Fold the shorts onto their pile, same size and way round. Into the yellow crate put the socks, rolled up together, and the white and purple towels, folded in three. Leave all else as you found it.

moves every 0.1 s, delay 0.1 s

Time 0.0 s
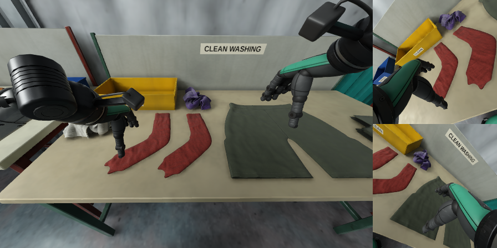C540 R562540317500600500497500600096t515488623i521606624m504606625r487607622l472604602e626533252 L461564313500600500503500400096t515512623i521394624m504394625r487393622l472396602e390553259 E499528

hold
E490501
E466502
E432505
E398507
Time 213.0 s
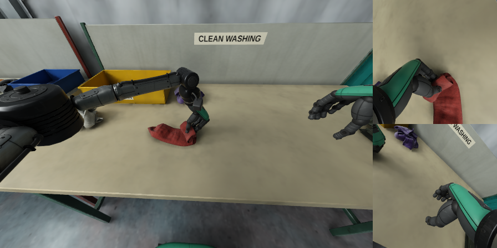C543 R598556311500600500495500600059t515510624i521584626m504584626r488585622l472587609e628510207 L507591340463593492410462479008t514472626i521449626m504449627r487452622l472451609e434535296 E503532

L496495499502504488500
L496497499501505489500
L496497499501505489500
L496497500501505488500
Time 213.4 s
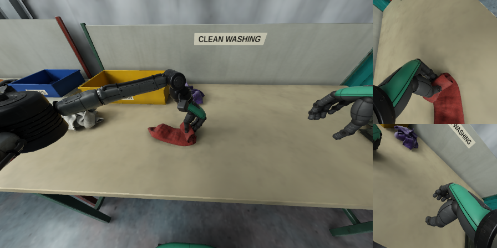C543 R598556311500600500495500600059t515510624i521584626m504584626r488585622l472587609e628510207 L506590340478597496404478483008t515471626i521448626m504449627r487452622l472451609e426537294 E503532

L496496500501505488500
L496497500501505488500
L496497499501505489500
L495499499501505489500
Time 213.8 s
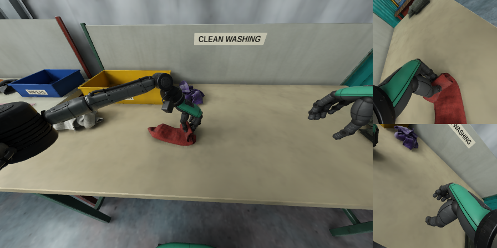C543 R598556311500600500495500600059t515510624i521584626m504584626r488585622l472587609e628510207 L505589340494600499401494490008t515471626i521448626m504449627r487452622l472451609e419541291 E503532

L496499500501505488500
L495499500501505488500
L495499500500505489500
L496500500499506489500
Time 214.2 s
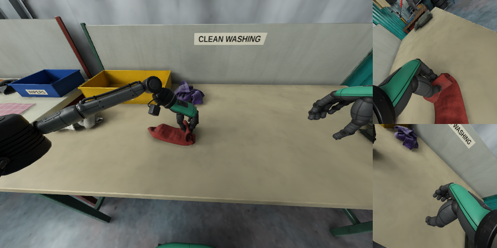C543 R598556311500600500495500600059t515510624i521584626m504584626r488585622l472587609e628510207 L504589340510599501401510497008t515471626i521448626m504449627r487452622l472451609e414546287 E503532

L496500500499506489500
L496500500499506489500
L496500500499506489500e497510495
L496501500499506489500e498510496
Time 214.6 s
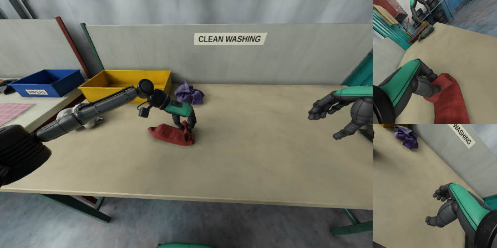C543 R598556311500600500495500600059t515510624i521584626m504584626r488585622l472587609e628510207 L503589340525597498403525505008t515471626i520448626m504449627r487452622l472451609e412551285 E503532

L495500501499505489500e499511496
L495501501498505489500e501513496
L495500501499506488500e503512497
L495501500499506489500
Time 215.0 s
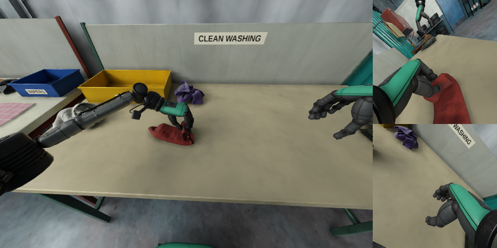C543 R598555311500600500495500600059t515510624i521584626m504584626r488585622l472587609e628510207 L502589340540592494409540512008t516471626i520448626m504449627r487452622l472451609e411555283 E503532

L495501500498506489500
L495502501497506489500
L494504501497507489500
L493504501497507490500
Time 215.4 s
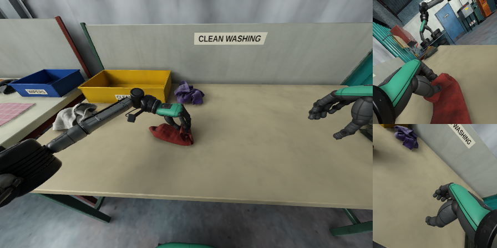C543 R598556311500600500495500600059t515510624i521584626m504584626r488585622l472587609e628510207 L500589340553584488418555518007t516471626i520448626m504449627r487452622l472451609e414560282 E503532

L493504501498506490500
L493504500498505493500
L493504500
L493503500
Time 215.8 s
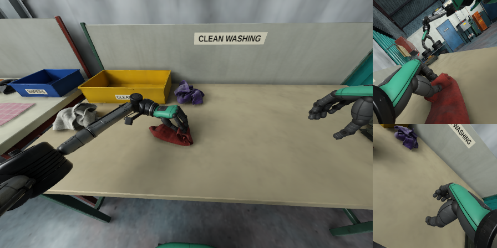C543 R598556311500600500495500600059t515510624i521584626m504584626r488585622l472587609e628510207 L498591340561577481427564523007t516471626i520448626m504449627r487452622l472451609e418564283 E503532

L494503500500500500500
hold
hold
hold
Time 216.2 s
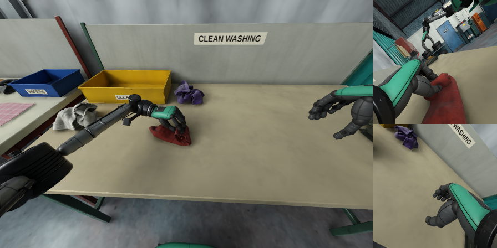C543 R598556311500600500495500600059t515510624i521584626m504584626r488585622l472587609e628510207 L496592340562576481427564523007t516471626i520448626m504449627r487452622l472451609e418564283 E503532

hold
L495497501501500503500t500484495i500508497m500505497r500498500l500497500
L490495503502500507500t499495498i501495500m500492499r500492500l498488502
L488494504503500509500t499509499i501481500m500481499r499473502l499477501
L490495503503500509500t499514499i500479499m501478499r500474500l500476500
